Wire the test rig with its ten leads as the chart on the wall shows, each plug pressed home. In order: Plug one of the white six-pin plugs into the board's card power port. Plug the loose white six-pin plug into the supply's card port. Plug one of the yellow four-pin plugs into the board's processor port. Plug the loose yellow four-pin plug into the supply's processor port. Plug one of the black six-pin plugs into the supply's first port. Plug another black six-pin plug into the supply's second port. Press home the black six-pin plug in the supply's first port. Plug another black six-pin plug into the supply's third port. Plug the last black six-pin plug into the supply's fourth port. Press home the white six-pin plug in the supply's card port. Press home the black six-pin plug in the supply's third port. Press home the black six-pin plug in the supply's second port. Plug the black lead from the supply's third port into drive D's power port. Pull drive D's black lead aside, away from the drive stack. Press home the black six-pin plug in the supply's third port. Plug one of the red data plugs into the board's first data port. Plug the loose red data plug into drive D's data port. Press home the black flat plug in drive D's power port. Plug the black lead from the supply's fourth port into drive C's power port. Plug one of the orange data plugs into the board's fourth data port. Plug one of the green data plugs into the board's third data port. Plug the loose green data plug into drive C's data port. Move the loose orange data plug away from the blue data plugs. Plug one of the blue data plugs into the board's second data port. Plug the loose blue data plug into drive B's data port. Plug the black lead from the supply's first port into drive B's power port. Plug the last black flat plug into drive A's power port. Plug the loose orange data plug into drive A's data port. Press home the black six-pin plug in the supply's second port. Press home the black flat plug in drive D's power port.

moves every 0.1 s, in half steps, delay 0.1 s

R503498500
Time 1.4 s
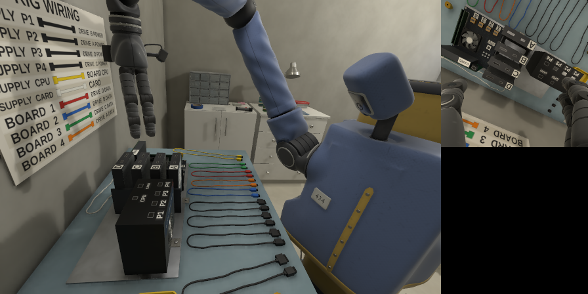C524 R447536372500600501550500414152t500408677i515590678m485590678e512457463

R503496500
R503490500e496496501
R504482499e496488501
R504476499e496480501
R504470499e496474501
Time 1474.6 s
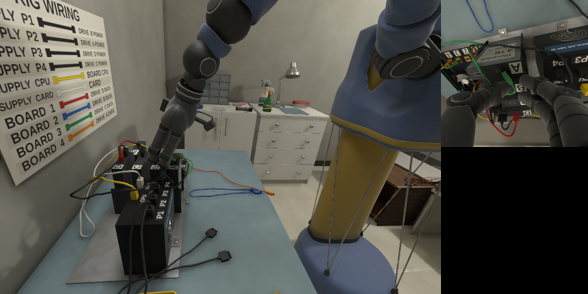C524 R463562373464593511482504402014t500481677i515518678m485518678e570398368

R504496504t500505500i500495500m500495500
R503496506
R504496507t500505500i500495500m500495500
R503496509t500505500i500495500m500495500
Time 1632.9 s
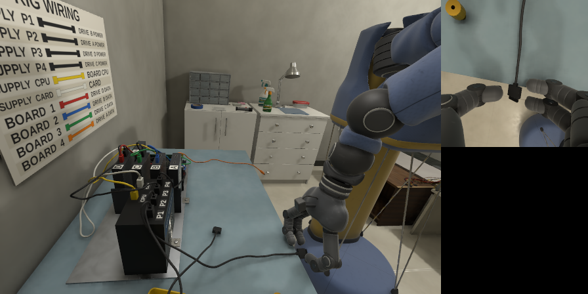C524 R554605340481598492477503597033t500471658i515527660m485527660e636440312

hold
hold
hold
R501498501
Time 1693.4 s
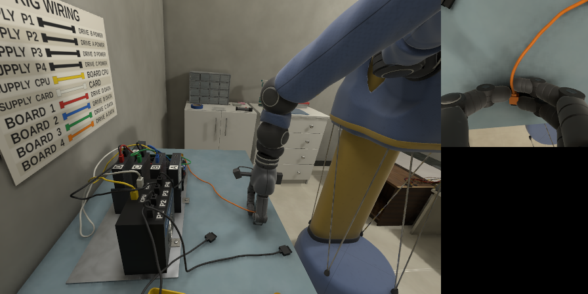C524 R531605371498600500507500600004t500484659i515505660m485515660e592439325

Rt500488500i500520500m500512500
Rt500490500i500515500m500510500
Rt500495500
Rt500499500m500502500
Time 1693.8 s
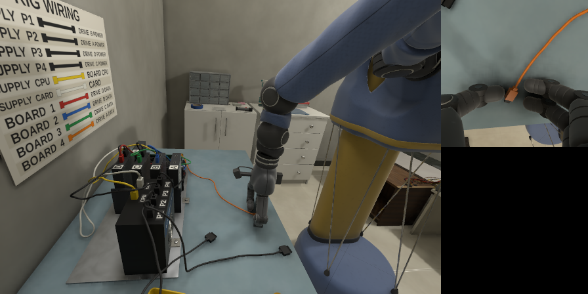C524 R531605371498600500507500600031t500472659i515525660m485526660e592439325

hold
hold
hold
hold
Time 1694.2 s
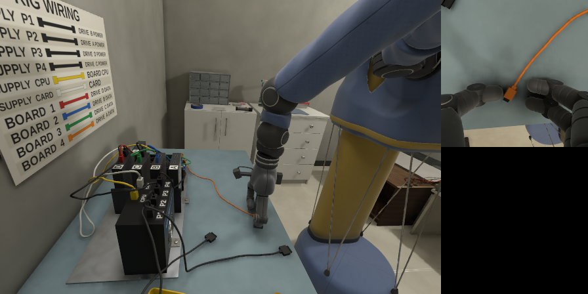C524 R531605371498600500507500600034t500471659i515528660m485527660e592439325

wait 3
R501494501
R501490501
R501484501
R503476503
R503470503
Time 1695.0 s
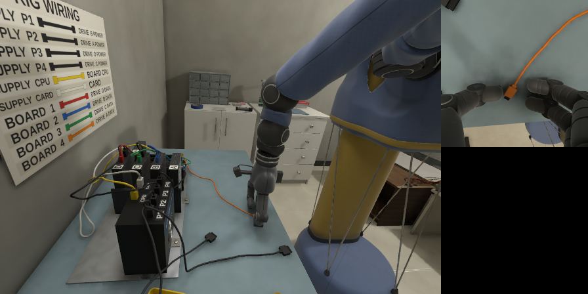C524 R531603370498600500507500600034t500471659i515528660m485527660e593438325

R501466504
R500474503
R501486501
hold
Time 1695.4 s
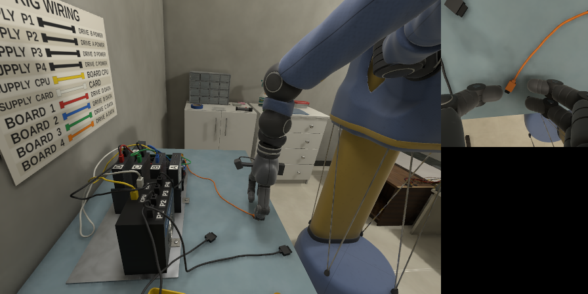C524 R531598371498600500507500600034t500471659i515528660m485527660e595433326

hold
hold
R501496501
hold
R500494500
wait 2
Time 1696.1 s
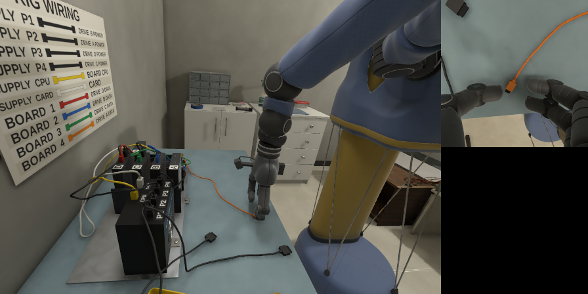C524 R531598371498600500507500600034t500471659i515528660m485527660e595433326

hold
R513500473500488500500e513506490
R525504445500476503500e538508479
R531504431500470503500
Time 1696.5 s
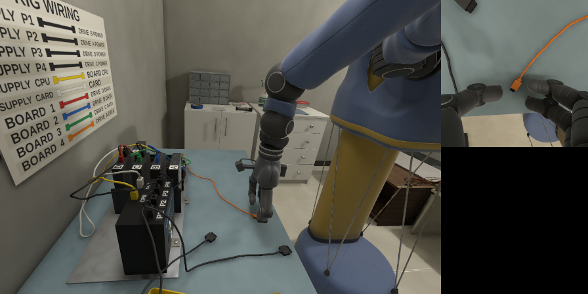C524 R532598366498600500501500600034t500471659i515528660m485528660e597433325

R529504432500470503500
R528502434500472503500
R528504434499472501500
R528504434499470501500e541512482
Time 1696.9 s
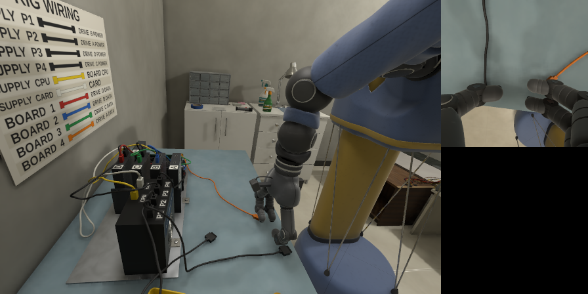C524 R538600351496600499479500598034t500471659i515528660m485528660e610435320

R525504439499472501500
R517500463499484501500
R507498490499494501500
hold
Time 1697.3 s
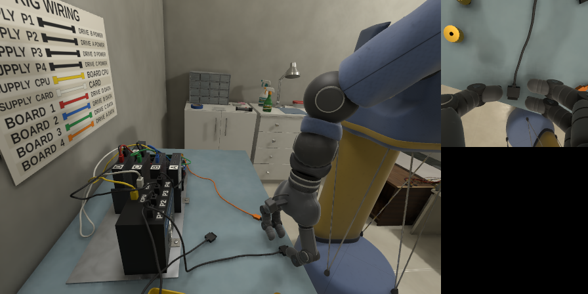C524 R542601341495600499464500593034t500471659i515528660m485528660e619436316

hold
R499510501
R500522500
R501524501
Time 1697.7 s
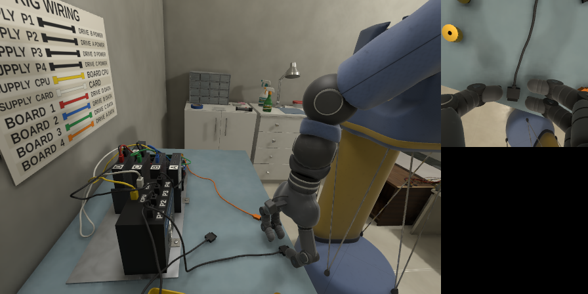C524 R542603341495600498464500593034t500471659i515528660m485528660e618437316

R501516501
R501506501
hold
hold
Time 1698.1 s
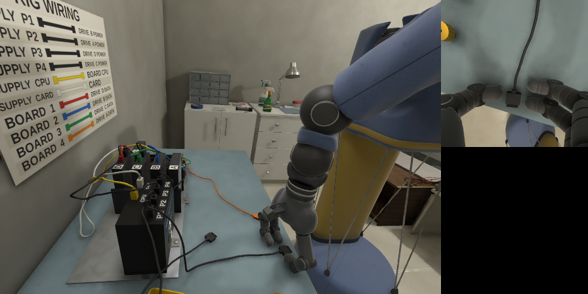C524 R542606341495600498464500593034t500471659i515528660m485527660e617441315

R501500501
hold
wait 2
Rt500506500i500495500m500496501
hold
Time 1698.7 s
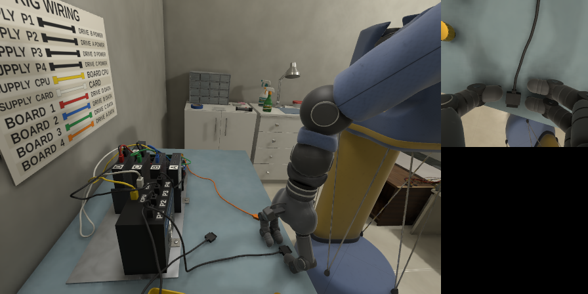C524 R542606341495600498464500593034t500471659i515528660m485527659e617441315

Rt500505500i500495500m500496501
Rt500503500i500495500m500496501
Ri500495500m500496501
Rt500502500i500495500m500496501
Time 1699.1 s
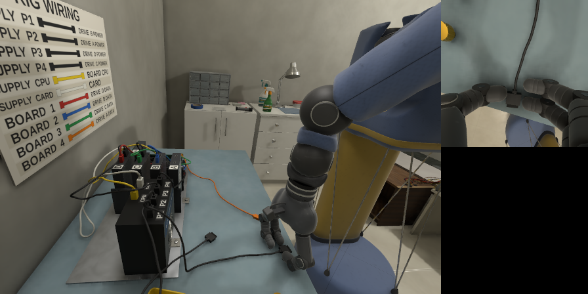C524 R542606341495600498464500593022t500478659i515521660m485522659e617441315

Rt500503499i500495500m500496500
Rt500504499i500495500m500495500
Rt500498499i500495500m500501500
Rt500498500i500495500
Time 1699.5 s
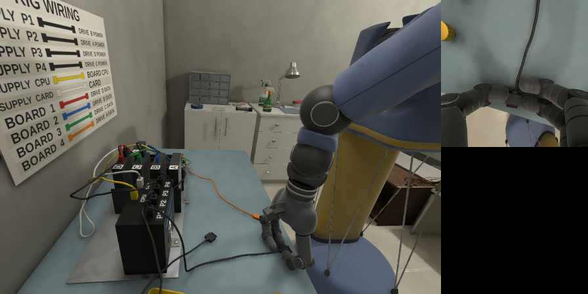C524 R542606341495600498464500593015t500480659i515515660m485519660e617441315

Ri500495500
Ri500495500m500501501
Ri500495500
Ri500495500
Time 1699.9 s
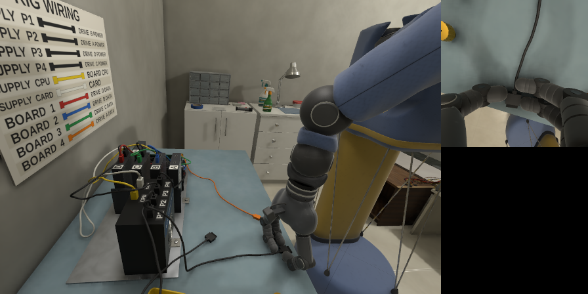C524 R542607341495600498464500593015t500478658i515510660m485520659e617441315

Ri500495500
Rt500502500i500498500
Rt500504499i500498498m500499500
Rt500507498i500497497m500497499
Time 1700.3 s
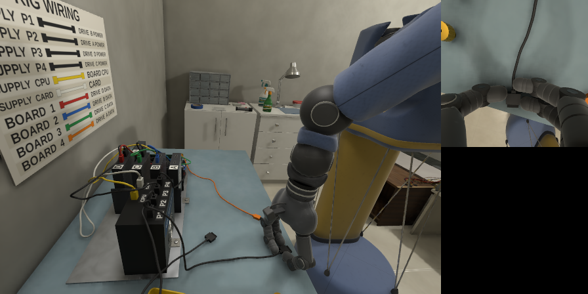C524 R542606341495600498464500593013t500478659i515507661m485520659e617441315

Rt500507497i500495497m500495499
hold
Rt500505498i500496498m500496499
Rt500504499i500497499
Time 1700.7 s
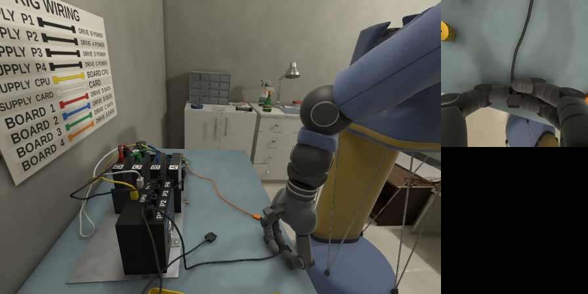C524 R542606341495600498464500593010t500480658i515506660m485520660e617441315

Ri500497498
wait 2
R503494503
R500488506
R494484517500498500500
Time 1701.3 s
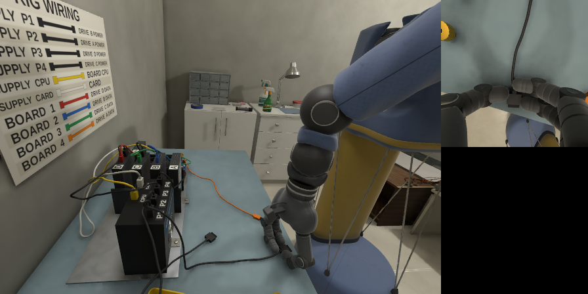C524 R542606341495600498464500593010t500480659i515506660m485520660e617441315

R488484534500496500500e473496510
R481486546500494500500
R477488553500492500500t500505497i500496498m500496499
R477488553500490500500t500506497m500495499
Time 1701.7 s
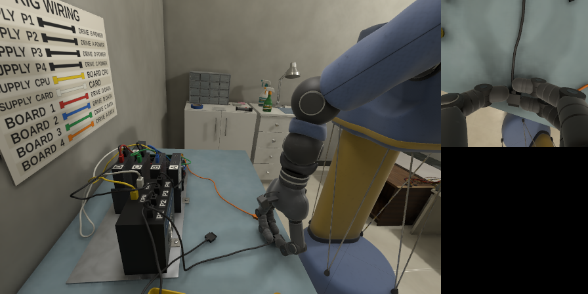C524 R538603348495600498460500592009t500480659i515506660m485519660e613439317

R480490553501492499500i500495498
R478490555501492499500t500507497e452508514
R478490555500492500500m500494498
R477488556500492500500
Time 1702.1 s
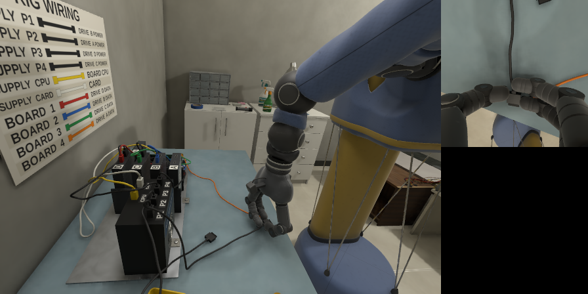C524 R533602359496600498454500589009t500481659i515505660m485519660e605440319

R480490551501492499500t500507496
R487492532
R497496511500498500500
hold
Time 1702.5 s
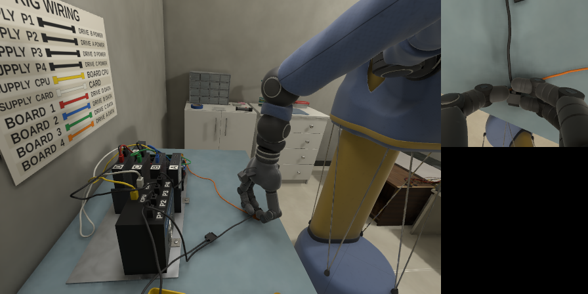C524 R530600368497600498450500587008t500481659i515504660m485519661e598441322

R503496500
R501498501
R500504503
R500510503
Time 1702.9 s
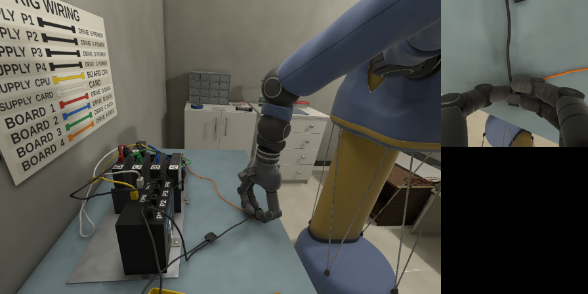C524 R530601368497600498450500587008t500481659i515504660m485519661e598441322

R500512500
R500510500
R501504501
hold
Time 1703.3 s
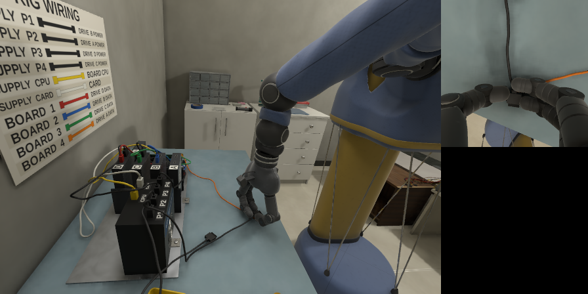C524 R529603367497600499450500587008t500481659i515505660m485519661e597443321

hold
Rt500506497i500497498m500495498
Rt500500499i500507500m500500499
Rt500493501i500517500m500505499
Rt500491500i500519500m500507500
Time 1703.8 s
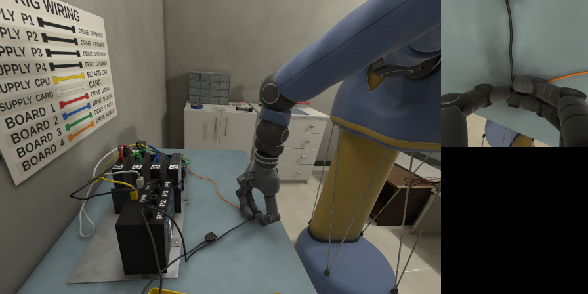C524 R529604367497600498450500587011t500481659i515509660m485520660e597443321

Ri500515500
hold
Rm500501500
Ri500501500
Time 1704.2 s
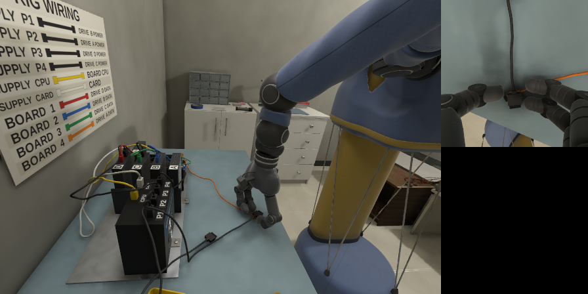C524 R529604367497600498450500587031t500472659i515526660m485526660e597444321

hold
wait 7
R501498501499488499500e486504505
R503498500497476497500
R503498500497472494500
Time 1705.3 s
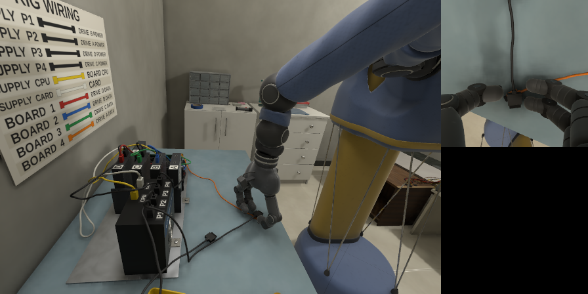C524 R529604367498600498447500585032t500472659i515526660m485526660e596443322

R503500500497472494500
R503504500499482496500
R501506501
R501504501
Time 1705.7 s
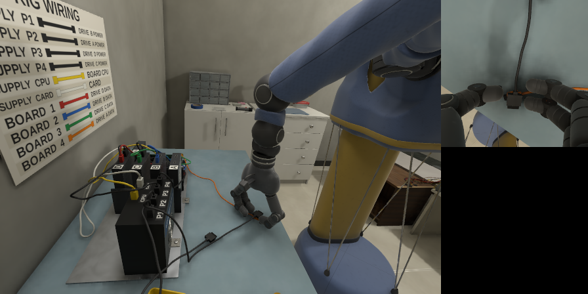C524 R530605367502600497433504574032t500472659i515526660m485526660e594445322

hold
R500498503
hold
R501498501
hold
